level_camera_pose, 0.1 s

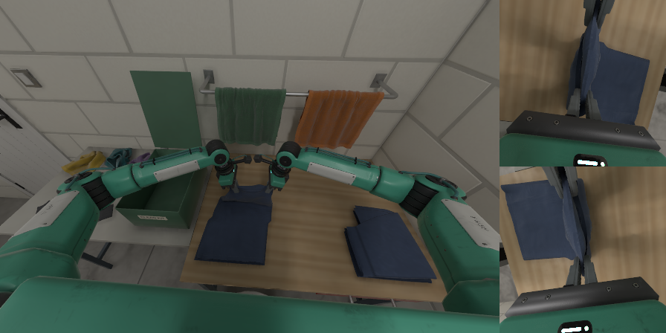R 77 583 417, -26 97 2, 7 0 100, 7. L -57 587 423, 26 97 -2, -8 0 -100, 11. Base. Camera 1555, 0 73 68, 100 0 0
R519646354474597502507500600007 L486647356526597498492500400011 B500500500

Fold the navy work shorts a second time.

R519646354474597502507500600004 L486647356526597498492500400005
